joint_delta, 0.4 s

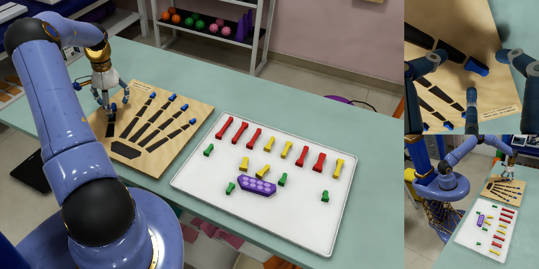R joints -62 59 -35 73 35 59 -11, 486 387 38, 0 0 -100, 84 55 0, 74, tips 0 -45 146, 39 23 146, -39 23 146. Torso joints 500. Base. Camera -113 -287 741, 62 34 -71, 48 -88 -1

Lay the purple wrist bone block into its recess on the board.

R492432471597501486464501t500499500i501501500m500500500 B500500500
